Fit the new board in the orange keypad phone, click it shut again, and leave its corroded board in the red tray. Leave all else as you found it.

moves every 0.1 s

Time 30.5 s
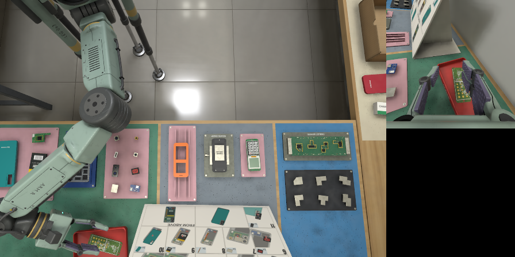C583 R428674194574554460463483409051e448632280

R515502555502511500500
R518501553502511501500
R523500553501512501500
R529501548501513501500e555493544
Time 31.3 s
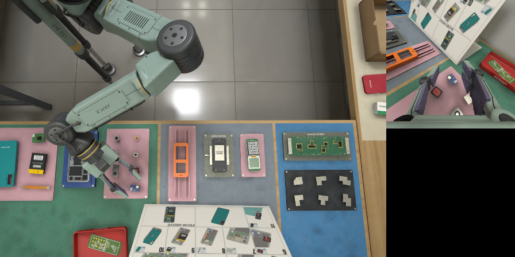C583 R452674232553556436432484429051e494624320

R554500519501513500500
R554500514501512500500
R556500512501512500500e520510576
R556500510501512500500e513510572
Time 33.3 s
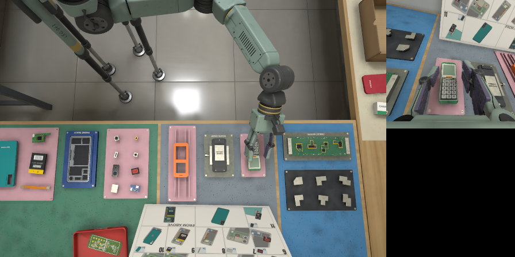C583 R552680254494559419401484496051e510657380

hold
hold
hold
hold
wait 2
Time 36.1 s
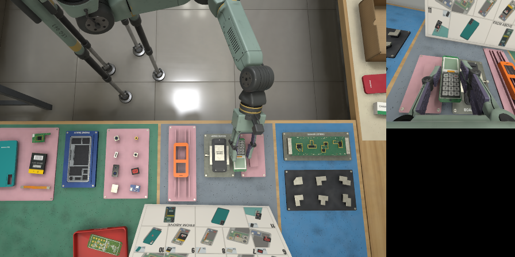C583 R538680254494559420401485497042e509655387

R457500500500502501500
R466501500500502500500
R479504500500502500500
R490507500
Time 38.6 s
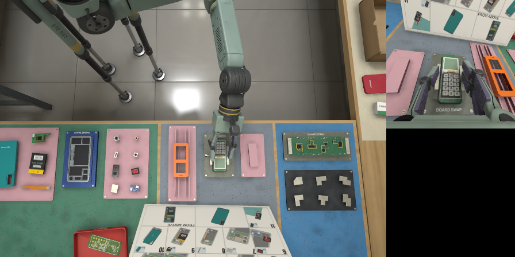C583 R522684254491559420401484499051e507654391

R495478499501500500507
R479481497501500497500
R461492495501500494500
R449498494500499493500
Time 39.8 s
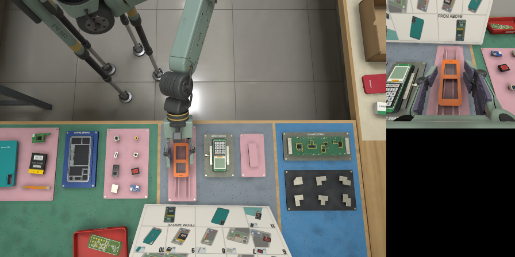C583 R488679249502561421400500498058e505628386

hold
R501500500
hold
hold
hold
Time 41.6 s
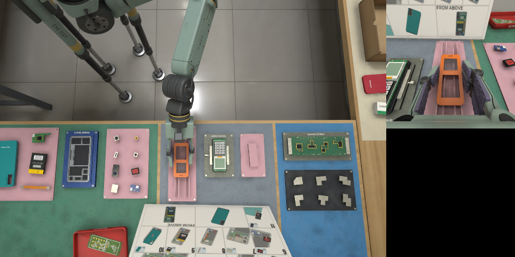C583 R489685250500561421400500500049e506632386

hold
hold
hold
hold
R501489500
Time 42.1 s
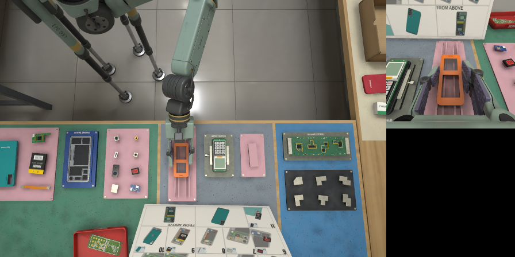C583 R489685250500561421400500500049e506632386

R505480501
R522482503
R539491504
R550497505
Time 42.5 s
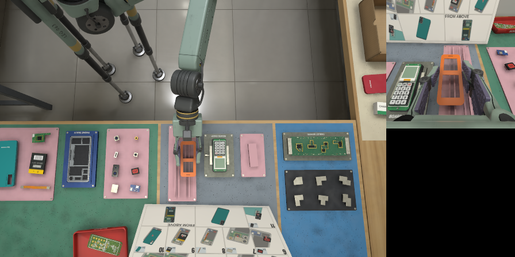C583 R497678251500561421400500500049e504629389

R553499506
R548500505
R542501505
R527505503
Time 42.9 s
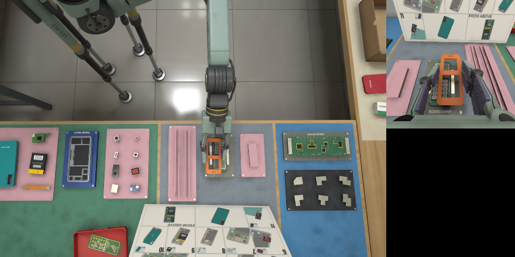C583 R518678253500561421400499500049e506639391

R515507502
R505505500
hold
hold
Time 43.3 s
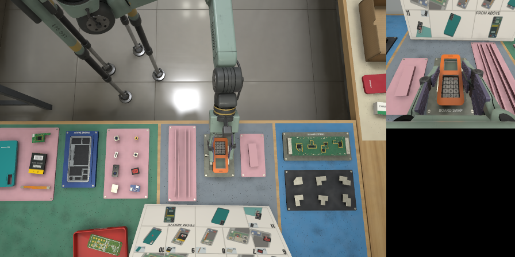C583 R522680254500561421400500500049e506642391

hold
hold
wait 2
R500504500
R500507501
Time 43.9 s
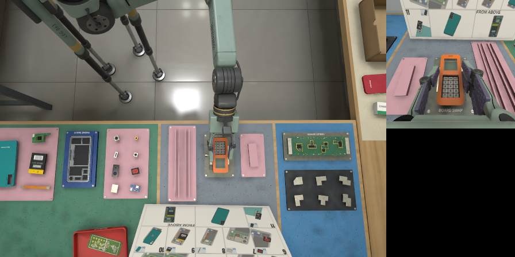C583 R521681254500561421400500500049e506642391

R500508500
R500507500
R500506500
R500508501
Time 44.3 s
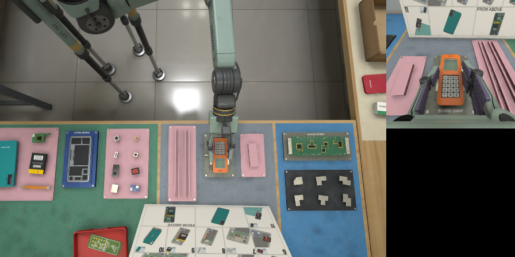C583 R522683254501560420400500500049e506643392

R500510500
R500512500
R500512500
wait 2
R500507500
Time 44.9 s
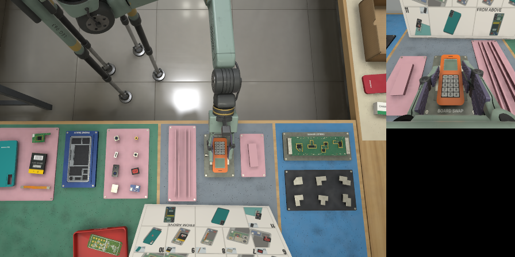C583 R521683254500559420400500500049e506644392

R500502500
R500500500
R500498500
hold
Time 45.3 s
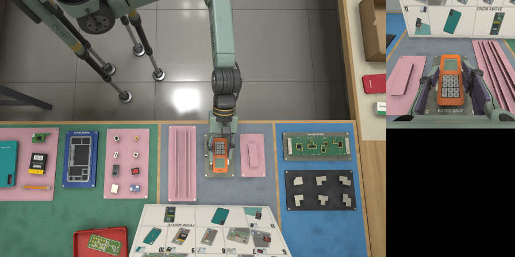C583 R521683254500561420400500500049e506643392

hold
hold
R500499500
R500500500500500500511
hold
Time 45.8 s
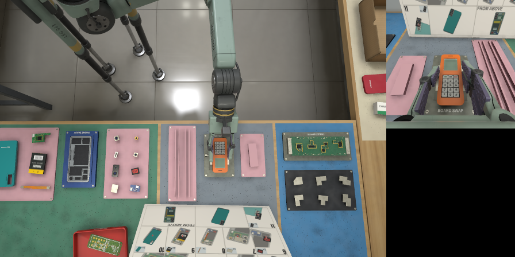C583 R521683254501561421400500499050e506643392

hold
hold
R500499500
R500489501
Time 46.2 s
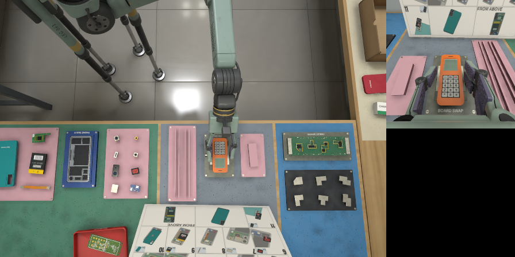C583 R522683254500561421400500499060e506643391

R500478502500500500540
R500469509500500500540
R500466517500500500540
R500463526500500500540
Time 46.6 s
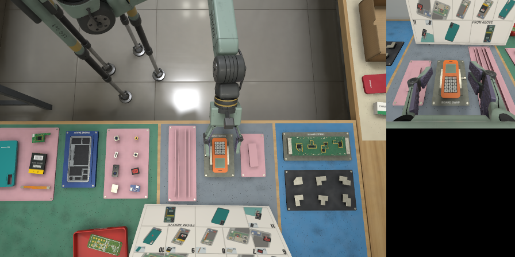C583 R521669259501561421400500499083e504638395

R500465530500500500540
R500472526500500500533
R500481518
R500491508
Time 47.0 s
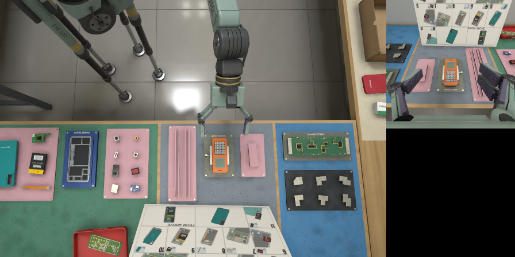C583 R521659268501561420400500499113e500635404

hold
R501500500
hold
R500500500
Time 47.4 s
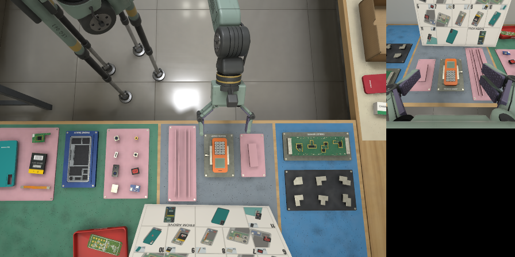C583 R521658269501561421400500499120e500635404

hold
hold
hold
hold
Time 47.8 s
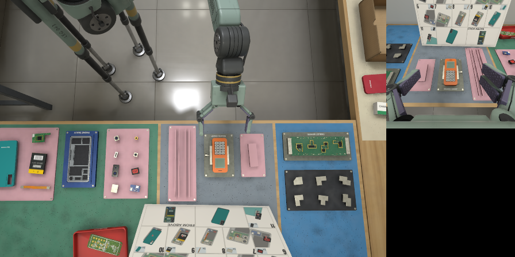C583 R521658269501561421400500499120e500635404

hold
hold
hold
hold
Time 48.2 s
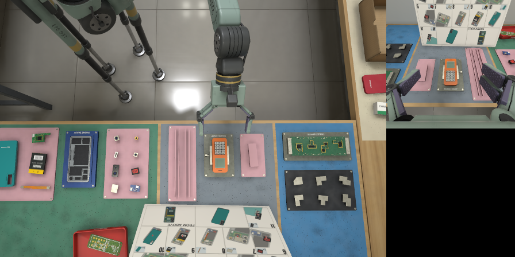C583 R521658269501561421400500499120e500635404

done
